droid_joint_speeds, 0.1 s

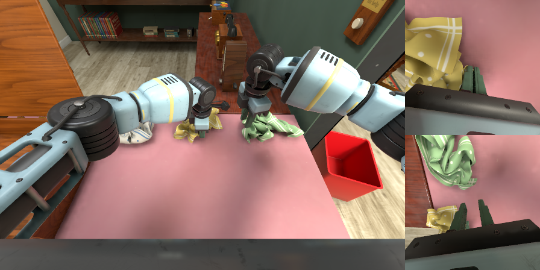R joints 104 28 -79 82 -101 93 -52, 572 -150 120, 0 1 -100, -97 -26 -1, 26. L joints 104 -1 -99 48 88 -75 -40, 597 1 14, 0 -2 -100, -100 0 0, 2. Torso joints 417. Base. Head 0 52. Camera 183 0 537, 62 0 -79, 0 -100 0

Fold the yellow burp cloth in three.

[0.00, 0.00, 0.00, 0.02, 0.00, 0.00, 0.02, 0.76, 0.19, 0.34, 0.04, 0.76, -0.02, -0.14, 0.05, 0.98, 0.000, 0.000, 0.000, 0.00, 0.00, 0.00]
